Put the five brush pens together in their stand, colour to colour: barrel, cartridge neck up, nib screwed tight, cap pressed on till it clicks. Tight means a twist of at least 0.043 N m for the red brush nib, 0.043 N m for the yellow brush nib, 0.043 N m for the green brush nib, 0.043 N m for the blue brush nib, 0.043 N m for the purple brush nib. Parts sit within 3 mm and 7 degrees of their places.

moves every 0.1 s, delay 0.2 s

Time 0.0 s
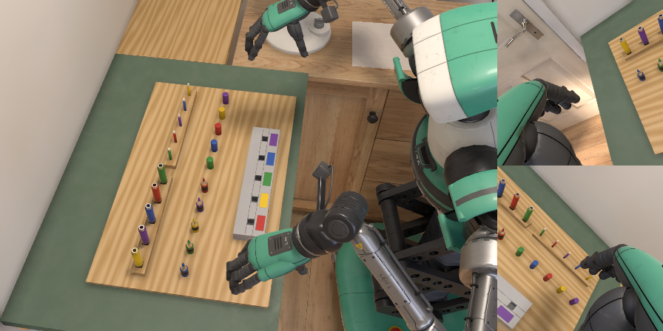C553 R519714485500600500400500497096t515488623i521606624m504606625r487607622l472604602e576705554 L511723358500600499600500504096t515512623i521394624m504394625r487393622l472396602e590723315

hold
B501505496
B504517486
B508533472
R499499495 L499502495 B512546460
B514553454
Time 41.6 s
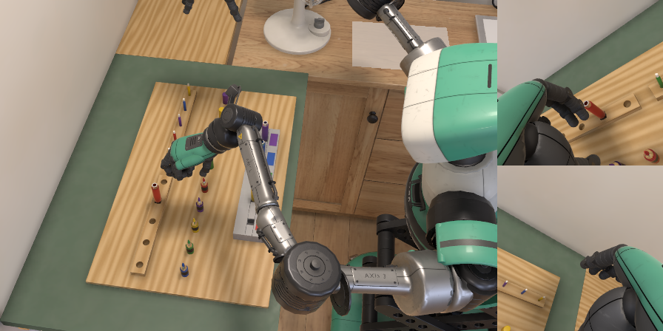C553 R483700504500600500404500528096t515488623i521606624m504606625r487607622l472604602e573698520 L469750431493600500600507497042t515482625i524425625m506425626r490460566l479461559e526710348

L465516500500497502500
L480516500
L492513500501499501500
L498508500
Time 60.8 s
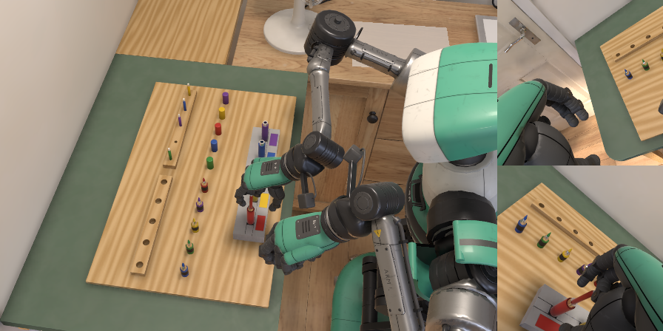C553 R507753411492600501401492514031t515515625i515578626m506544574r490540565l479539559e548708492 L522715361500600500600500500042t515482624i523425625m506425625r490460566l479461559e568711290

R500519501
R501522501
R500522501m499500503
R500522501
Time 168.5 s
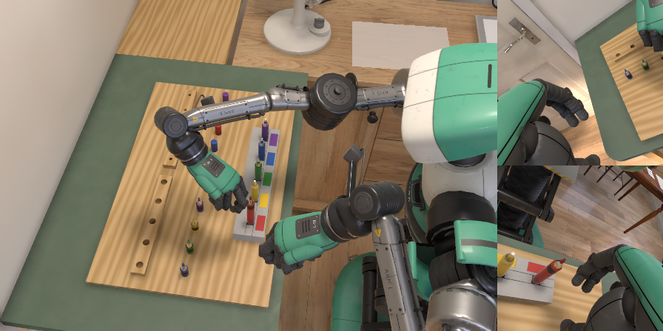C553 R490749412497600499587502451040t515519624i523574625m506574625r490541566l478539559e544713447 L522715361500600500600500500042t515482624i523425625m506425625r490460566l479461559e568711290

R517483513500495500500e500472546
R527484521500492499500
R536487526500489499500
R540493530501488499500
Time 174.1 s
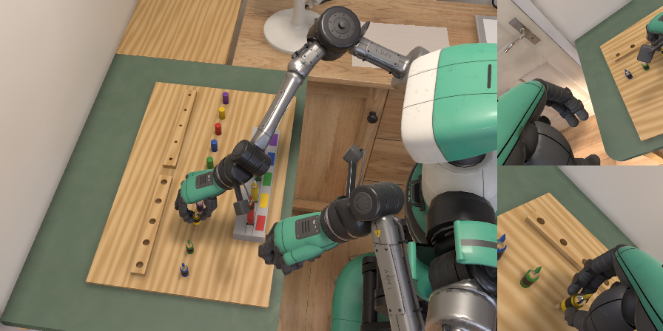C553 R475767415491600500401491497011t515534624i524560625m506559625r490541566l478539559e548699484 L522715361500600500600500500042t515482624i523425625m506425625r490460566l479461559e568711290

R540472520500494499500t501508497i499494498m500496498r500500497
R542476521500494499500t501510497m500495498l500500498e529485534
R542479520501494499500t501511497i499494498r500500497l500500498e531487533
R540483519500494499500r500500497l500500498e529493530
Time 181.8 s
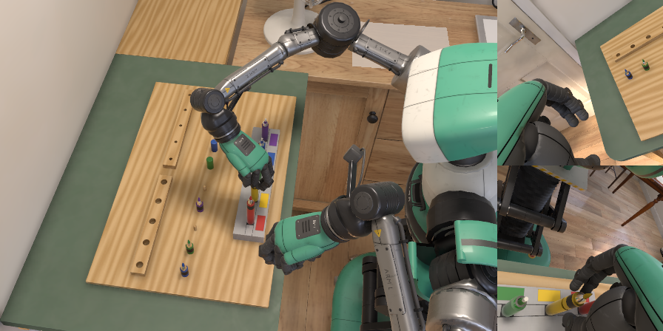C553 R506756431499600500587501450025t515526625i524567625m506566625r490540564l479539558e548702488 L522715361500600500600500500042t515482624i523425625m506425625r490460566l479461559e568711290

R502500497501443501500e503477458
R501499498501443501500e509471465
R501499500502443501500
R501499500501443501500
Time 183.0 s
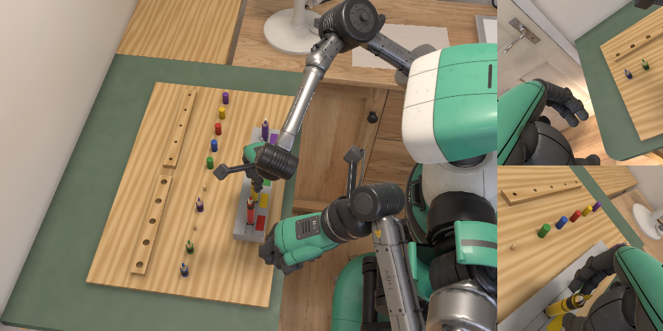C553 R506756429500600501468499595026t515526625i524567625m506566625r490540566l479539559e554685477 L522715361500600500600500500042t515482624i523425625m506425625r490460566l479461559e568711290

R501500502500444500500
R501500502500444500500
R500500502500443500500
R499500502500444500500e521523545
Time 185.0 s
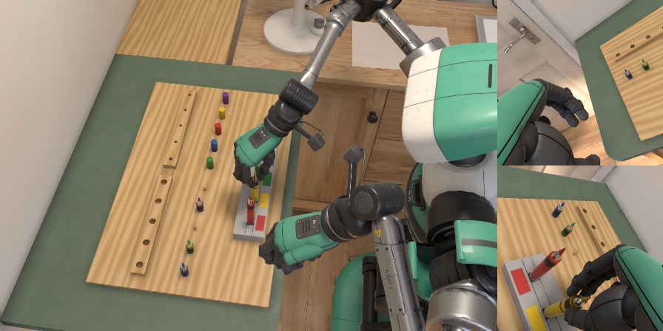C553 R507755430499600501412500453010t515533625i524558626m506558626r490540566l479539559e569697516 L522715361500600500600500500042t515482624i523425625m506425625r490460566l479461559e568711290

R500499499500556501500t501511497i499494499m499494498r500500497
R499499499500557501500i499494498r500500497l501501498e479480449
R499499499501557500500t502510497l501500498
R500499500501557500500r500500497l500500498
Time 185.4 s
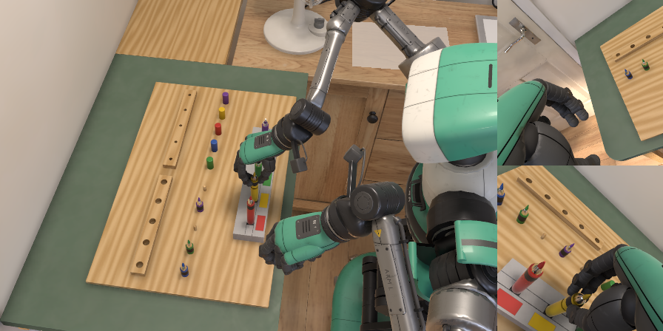C553 R507756430500600500401500517008t515536624i524559626m506559625r490540563l479539556e564688503 L522715361500600500600500500042t515482624i523425625m506425625r490460566l479461559e568711290

R501499499500557500500l500500498
R500499499500557500500e484505456
R500499500500557499500r500501497l500501498
R500499500500557499500
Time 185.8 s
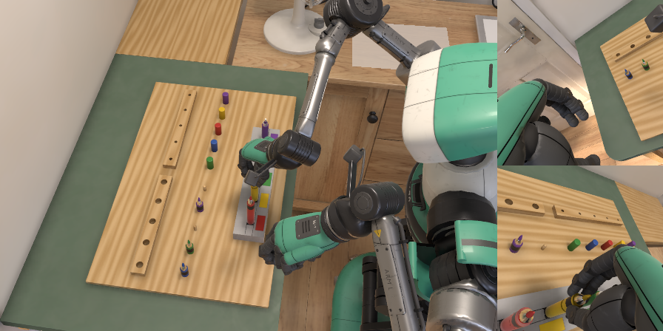C553 R506755430499600500443499582008t515536624i524559625m506559625r490540560l479539554e556685484 L522715361500600500600500500042t515482624i523425625m506425625r490460566l479461559e568711290

R500499500500557499500
R500499500500556500500e489516479
R500500500500556500500r499501499l500501499e493513486
R500500501500556500500e495510492
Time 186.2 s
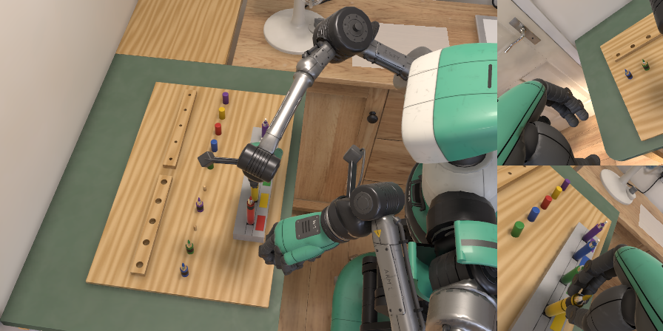C553 R506755430500600500520500598008t515536624i524559625m506559625r490541557l479540552e550690470 L522715361500600500600500500042t515482624i523425625m506425625r490460566l479461559e568711290

R500500501500556500500
R500499501500556500500r500502499l500501500
R500499501499556500500
R500500501499556500500
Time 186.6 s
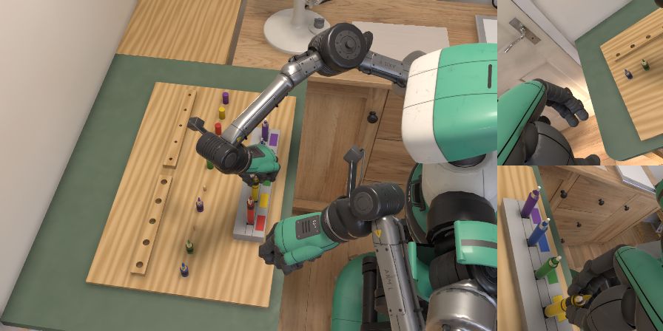C553 R506755430499600501584500554008t515536624i524559625m506558625r490542556l478541551e547695467 L522715361500600500600500500042t515482624i523425625m506425625r490460566l479461559e568711290

R500500501499557500500
R501500501499557500500
R501499501499557500500
R501500501499556500500e525482544
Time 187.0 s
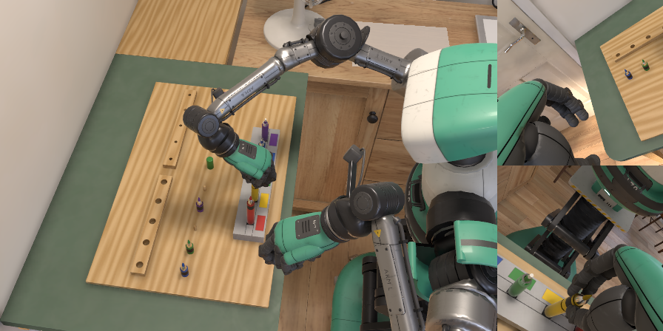C553 R506755430500600501598501478008t515536624i524559625m506558625r490543556l478542551e548697477 L522715361500600500600500500042t515482624i523425625m506425625r490460566l479461559e568711290

R501500500500556501500
R501500500500556501500e533480538
R501500501499557501500e534488540
R501500501499557501500e534490535
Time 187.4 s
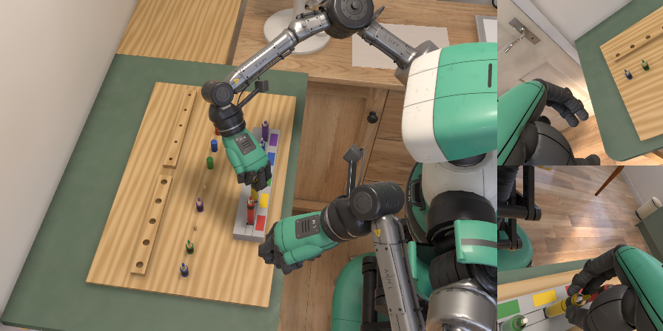C553 R506756430500600501552501415008t515536624i524559625m506558625r490543556l478542551e557690494 L522715361500600500600500500042t515482624i523425625m506425625r490460566l479461559e569711290

R501499500499554502500e532484522
R502499499499536501500
R502498498499515501500
hold
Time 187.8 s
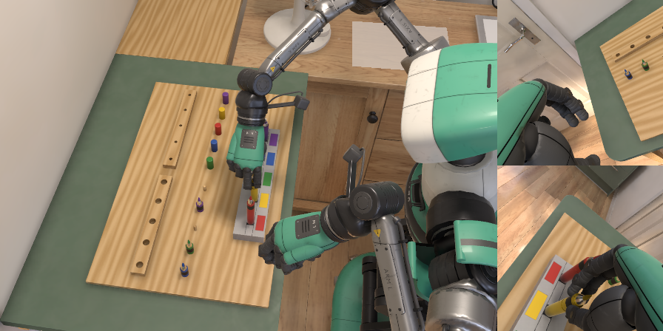C553 R506756430501600501476501403008t515536624i524559625m506558625r490543556l478542551e569685507 L522715361500600500600500500042t515482624i523425625m506425625r490460566l479461559e568711290

R500500500
hold
hold
R501500500500502500500t500507498i499497499m500497499
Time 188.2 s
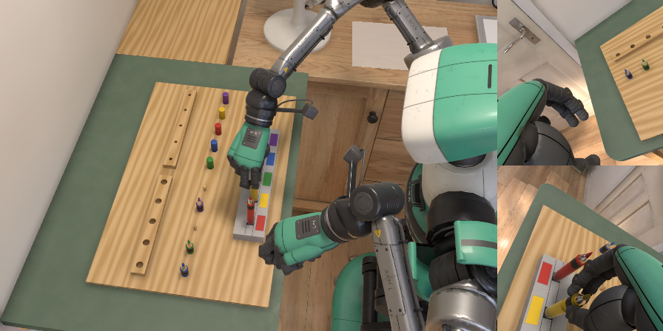C553 R506756430500600500463500407008t515536624i524559625m506558625r490543556l478542551e572682507 L522715361500600500600500500042t515482624i523425625m506425625r490460566l479461559e568711290

R500500500500503500500t500502500i500499500m500499500
R500500500501503500500t500499500i500501500m500501500
R500499500501497500500t500499500i500501500m500501500
R501499499500478500500t500498500i500502500m500502500
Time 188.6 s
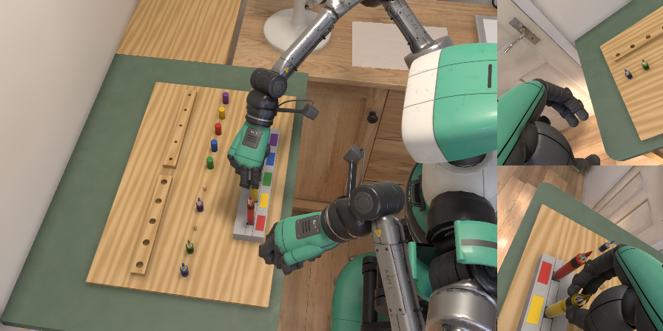C553 R506756430500600500461500408009t515535625i524559625m506559625r490543556l478542551e573682507 L522715361500600500600500500042t515482624i523425625m506425625r490460566l479461559e568711290

R500499500500458500500t500498500i500503500m500503500
R499500501500446500500t500492500i500507500m500507500r500499502l500499501
R499500501500443500500t500494500r500496504l501498505
R500499499500443500500i500503500r500499505l500499503
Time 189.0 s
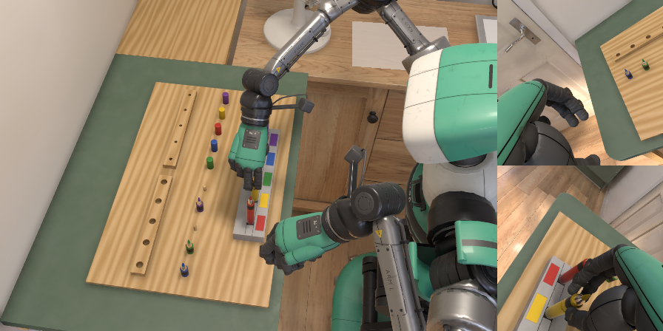C553 R507756430500600501488501401014t515533625i524562625m506561625r490543556l478542551e567689508 L522715361500600500600500500042t515482624i523425625m506425625r490460566l479461559e568711290

R501499499500443499500r500499503l501498506
R501499499500443499500r500501504
R500500499501443500500e477509451
R500500499501444500500r500501503l500500502
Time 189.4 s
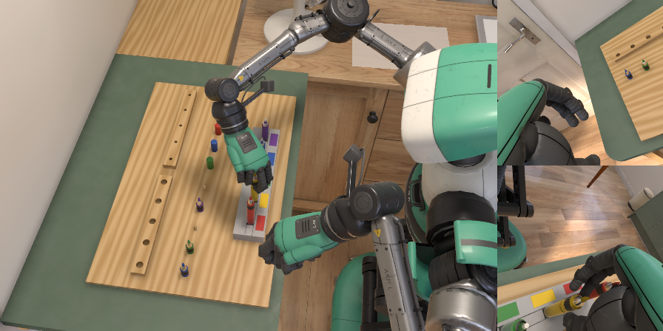C553 R506755430499600500563501422025t515527625i524567625m506567626r490541560l478540555e553700497 L522715361500600500600500500042t515482624i523425625m506425625r490460566l479461559e568711290

R500499499501443500500r500500502
R500499499501443500500e495493458
R501500499501443501500r500499501e504476460
R501499499502443501500r500499501e509471466
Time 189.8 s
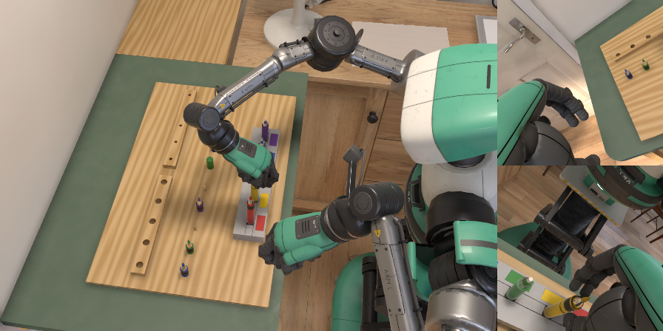C553 R506755430500600499600500490025t515527625i524566625m506567626r490542564l478539559e545703479 L522715361500600500600500500042t515482624i523425625m506425625r490460566l479461559e568711290

R501499500502443501500
R500500500501444501500r500499501
R500500500501444501500e510480502
R500499500501443500500
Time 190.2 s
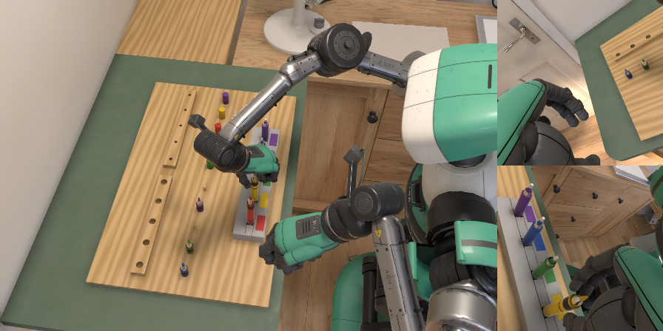C553 R506755430500600500576500565025t515527625i524566625m506567626r490541565l478539559e547695467 L522715361500600500600500500042t515482624i523425625m506425625r490460566l479461559e568711290

R501499500501443500500
R501500500500444500500e513483524
R501500500500444500500
R501500501500444500500
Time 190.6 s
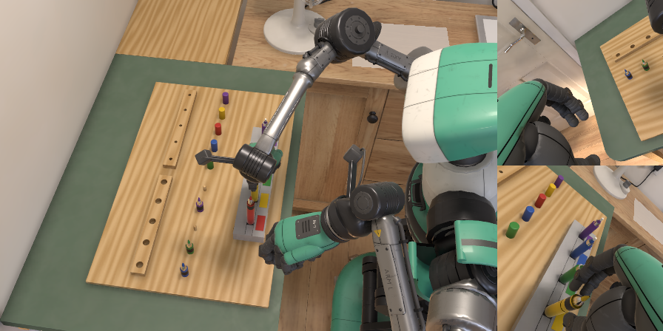C553 R506755430500600501506499600025t515527625i524566625m506567626r490540566l478539559e552688470 L522715361500600500600500500042t515482624i523425625m506425625r490460566l479461559e568711290

R501500501500444500500
R500500500500444500500
R500500500500444500500
R501500501500444500500
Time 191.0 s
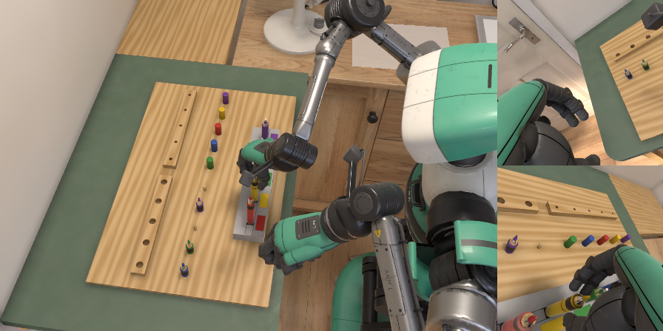C553 R506756430500600500433500574025t515527625i524566625m506567626r490540566l478539559e558683485 L522715361500600500600500500042t515482624i523425625m506425625r490460566l479461559e568711290

R501500501500444500500
R500500501500445500500
R499500502499448500500e517524536
R499500502499466500500
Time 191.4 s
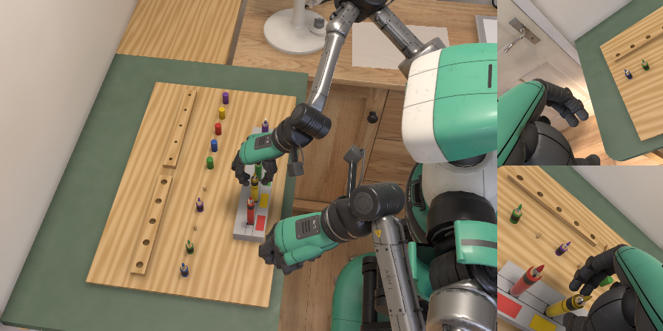C553 R507756429500600501400500504025t515527625i524566625m506567626r490540566l478539559e565689505 L522715361500600500600500500042t515482624i523425625m506425625r490460566l479461559e568711290

R499500501499486500500
hold
hold
R500500500500499500500t500504500i500498500m501497500
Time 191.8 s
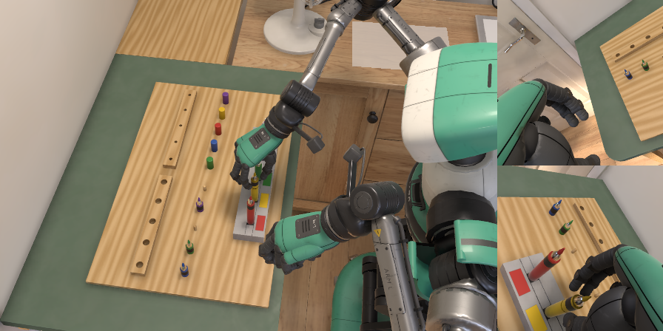C553 R507756430499600501411500455025t515527625i524566625m506567626r490540566l478539559e569696515 L522715361500600500600500500042t515482624i523425625m506425625r490460566l479461559e568711290

R499500501500497500500t500506500i500496500m501495500
Rt500506500i500496500m500495500
R500499500t500506500i500495500m500494500
Rt500506500i500495500m500494500
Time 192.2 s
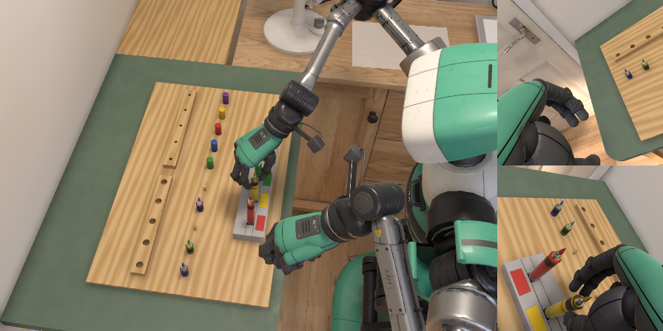C553 R506756430499600501412500453020t515530625i524565625m507565626r490540566l478539559e569696515 L522715361500600500600500500042t515482624i523425625m506425625r490460566l479461559e568711290

Rt500506500i500495500m500494500
Rt500501499i500497500m500499499
R500500500500503500500t501506497i499499499m500498498
R500500500500520500500t501511496i499497498m500496497r500501498l501500498
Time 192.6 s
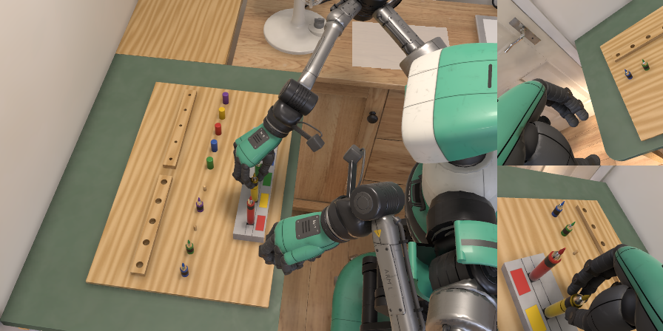C553 R506756430500600501412500453010t515534625i524560626m507559626r490540566l478539559e569696515 L522715361500600500600500500042t515482624i523425625m506425625r490460566l479461559e568711290

R501500499500540500500t501514495i499496498m499494497r500500497
R501500499500553500500m499494498l501501497
R500499499500556500500t501512497i499495499r500500497e481475454
R499499499500557500500t502511497r500500497l501500498
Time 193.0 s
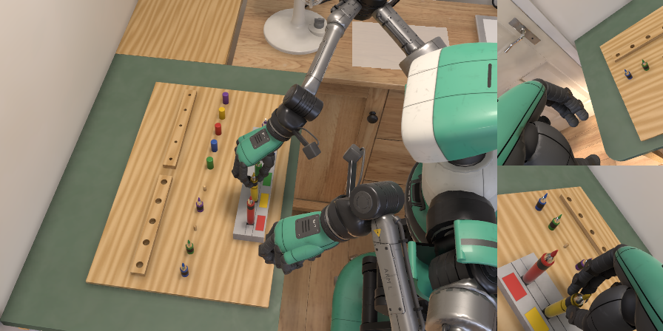C553 R506756430500600501402500478008t515536624i524560625m507559625r490540564l479539558e567693511 L522715361500600500600500500042t515482624i523425625m506425625r490460566l479461559e568711290

R500499500501557500500r500500497l500500498
R500499500501557500500
R500499499500557500500i498494498r500500497l500500498e483498451
R500499499500557500500
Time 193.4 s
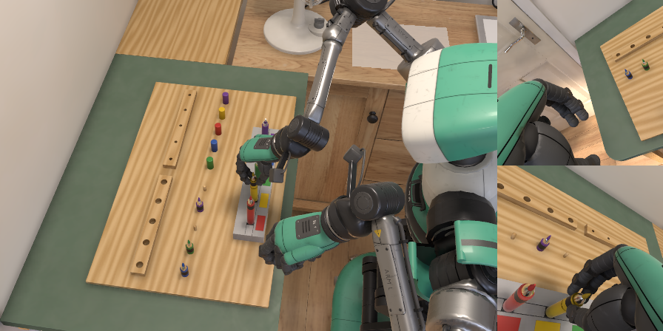C553 R506756430500600500416500554008t515537624i524560625m506559625r490540561l479540555e560685493 L522715361500600500600500500042t515482624i523425625m506425625r490460566l479461559e568711290

R501499499500557499500r500501497l500501498
R501499500500557499500
R500499500500557499500
R499499500500556500500t501511497r499501499l500501499e490516480
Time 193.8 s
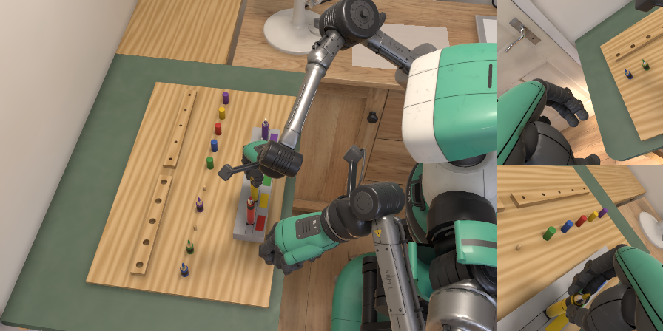C553 R506755430499600500480500598008t515537624i523560625m506559625r490540558l479540553e553686475 L522715361500600500600500500042t515482624i523425625m506425625r490460566l479461559e568711290

R500500501500556500500
R500500501500556500500e494512493
R500500501500556500500t501511496r500502499
R500500500500556500500
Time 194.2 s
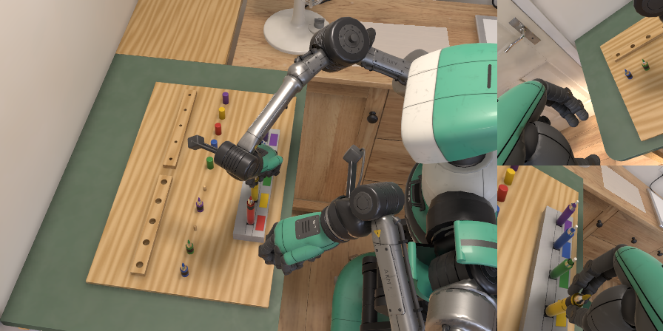C553 R506755430499600501556500583008t515536625i523560625m506559625r490541557l478542552e548693467 L522715361500600500600500500042t515482624i523425625m506425625r490460566l479461559e568711290

R500500501499556500500
R500500501499557500500e503499529
R500500501499557500500
R500499501499556500500e512495545
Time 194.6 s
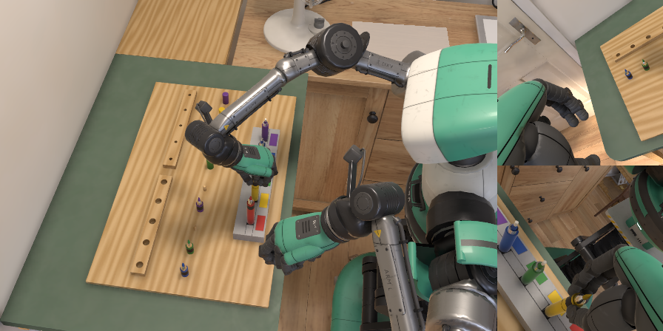C553 R506755430500600501598500518008t515536624i523560625m506559625r490543556l478542551e547697470 L522715361500600500600500500042t515482624i523425625m506425625r490460566l479461559e568711290

R501500501499556500500
R500500501499557501500
R501500501500557501500
R501500500500556501500
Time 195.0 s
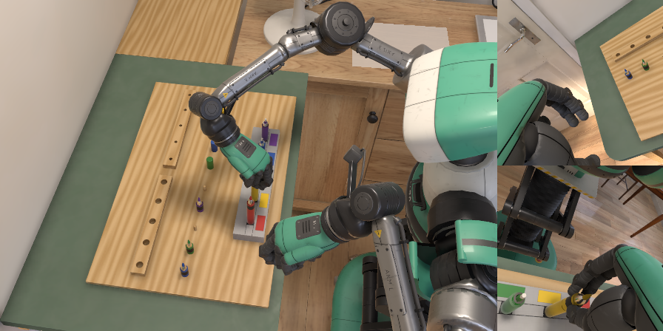C553 R506756430500600501581500442008t515536624i523560625m506559625r490543556l478542551e551695486 L522715361500600500600500500042t515482624i523425625m506425625r490460566l479461559e569711290

R501500500499556501500e535482535
R501500501499557501500e535486532
R502500500499554501500e533481520
R502499499499536502500
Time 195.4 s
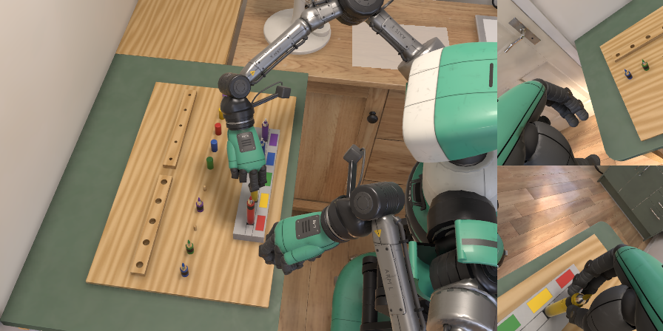C553 R506756430501600502515501401008t515536624i523560625m506559625r490543556l478542551e563688502 L522715361500600500600500500042t515482624i523425625m506425625r490460566l479461559e569711290

hold
R501500499500503500500
hold
hold
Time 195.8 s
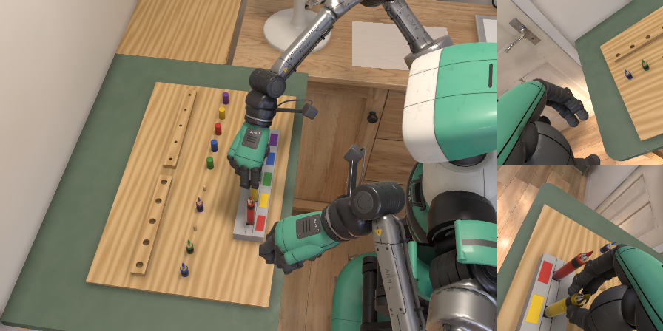C553 R506756430499600500463500407008t515536624i523560625m506559625r490543556l478542551e572682506 L522715361500600500600500500042t515482624i523425625m506425625r490460566l479461559e568711290

R500499501t500510497
Rt500507498i500496499m500496499
R500499500500502501500t500502500i500499500m500499500e501501502
R500500499500503500500t500499500i500501500m500501500e501501502
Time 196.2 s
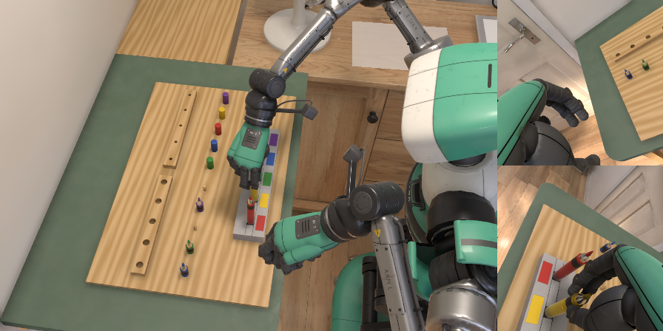C553 R506756430500600500463500407008t515536624i523560625m506559625r490543556l478542551e572681506 L522715361500600500600500500042t515482624i523425625m506425625r490460566l479461559e568711290

R501500500t500499500i499502500m500501500e501500501
R501500500501496500500t500498500i500502500m500502500e497507504
R501499500501477500500t500498500i500503500m500503500
R500500500500458500500t501493500i500506500m500507500r500499502l500499501
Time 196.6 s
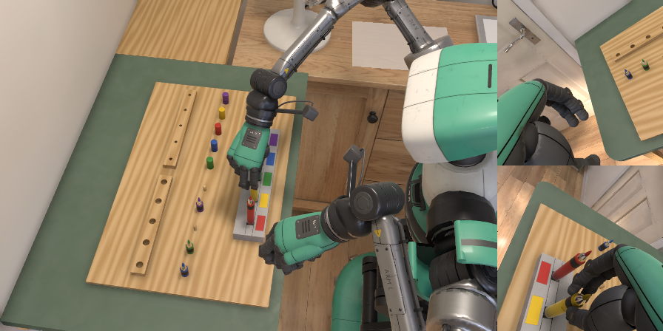C553 R506756430500600500460500408011t514534625i523561626m506560626r490543556l478542551e572682507 L522715361500600500600500500042t515482624i523425625m506425625r490460566l479461559e568711290

R498499501500448500500r500497503
R499500500500446500500i500503500r500498506l501498505
R500499499500446500500r500499504l500500504
R501499499500446499500r500500503l500499503
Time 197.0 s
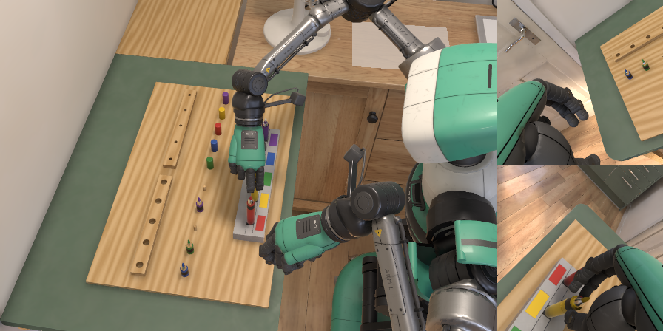C553 R506756430499600501508501400022t515529625i523566626m506566626r490542558l478541552e563694507 L522715361500600500600500500042t515482624i523425625m506425625r490460566l479461559e568711290

R500499499500446499500r500500502l500500502e473509455
R500500499501446500500m501500499r500500502
R500499499501446500500r500500502l501500502
R501500499501446500500r500500502e487504456
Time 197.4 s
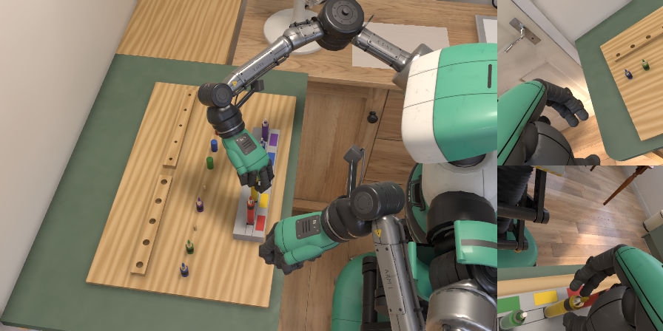C553 R506756430500600500574500433025t515527625i523567626m506567626r490541562l478540556e551702493 L522715361500600500600500500042t515482624i523425625m506425625r490460566l479461559e568711290

R501499499501446500500r500500502l500500502
R500500499501446501500r500500502e500484461 Le500500500
R500499499501446501500e507472463
R501498500502446501500l501499501
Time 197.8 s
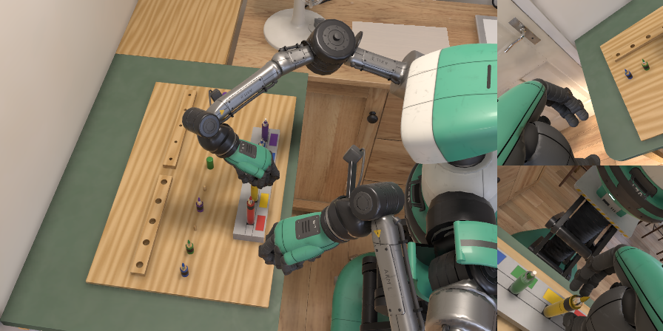C553 R506756430500600499600500503025t515527625i523567626m507567625r490540565l479540558e545703476 L522716361500600500600500500042t515482624i523425625m506425625r490460566l479461559e568711290

R501500500502446501500
R500500500501446501500
R500500500500446500500
R501499500500446500500e510482513
